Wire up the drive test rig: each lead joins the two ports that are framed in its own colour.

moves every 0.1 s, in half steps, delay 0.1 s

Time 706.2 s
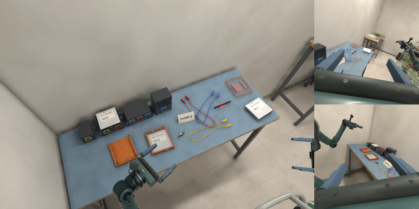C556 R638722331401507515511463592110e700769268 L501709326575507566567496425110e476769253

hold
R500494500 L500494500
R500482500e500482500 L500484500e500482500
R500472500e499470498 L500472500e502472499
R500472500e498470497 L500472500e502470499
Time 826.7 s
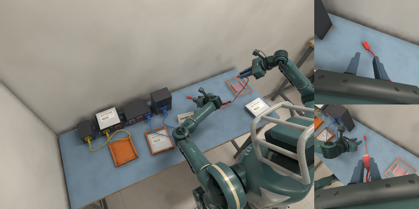C556 R608725445439577518528500596016e695728407 L552782448463570561586500552034e522738360

R480502485 L480502485 B504488500
R479500483 L479500483 B504487500
R477500480 L478500481 B504486500
R477500480 L477500480 B504485500
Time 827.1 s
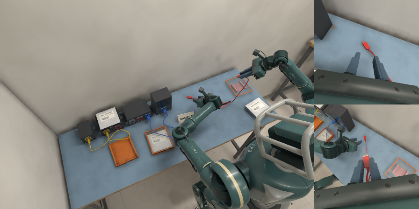C556 R608726445439578518528500596016e697728412 L552782448463570561586500552034e521739361

R477500480 L477500480 B505484499
R474500479 L474502479 B505484499
R474500479 L474500479 B505484500
R475500478 L473500477 B505484500
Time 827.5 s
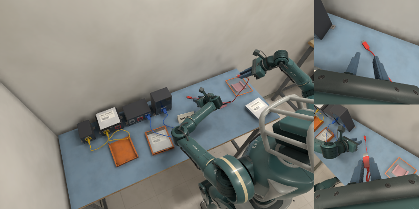C556 R608726445439578518529500596016e699728417 L553782448464570561586500552034e520739361

R475498478 L474500479 B505484500
R477500480 L475500481 B504484500
R475502481 L478500481 B504485500
R477500480 L478500481 B504485500
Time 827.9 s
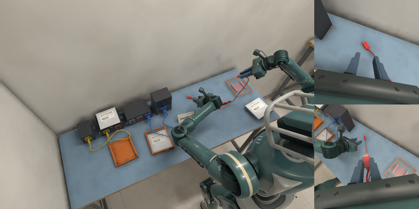C556 R609726445439578518529500596016e701728423 L553782448464570561586500552034e520739361

R479498483 L479500483 B504487500
R483500485 L480500485 B503488500
R483500485 L483500485 B503490500
R485500488 L485500488 B503491500
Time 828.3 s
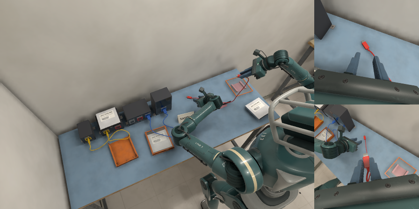C556 R609726445439577518529500596016e702728428 L553782448464570561586500552034e521739361

R489500491 L489500491 B503492500
R490500492 L490502492 B502494500
R494500494 L494500494 B501496500
hold
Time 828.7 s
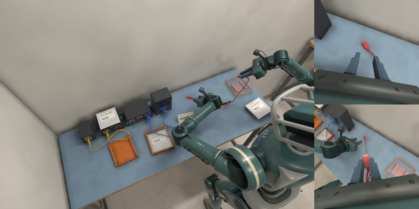C556 R609726445439577518528500596016e702728430 L553782448463570561586500552034e521739361

R499500498
L500500500
hold
hold
hold
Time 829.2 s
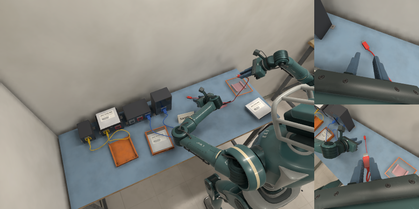C556 R609726445439577518528500596016e702728430 L553782448464570561586500552034e521739361

L498502508500492500500
L497506517500484500500
L497510524500474500500
L495512528500468500500e545496542
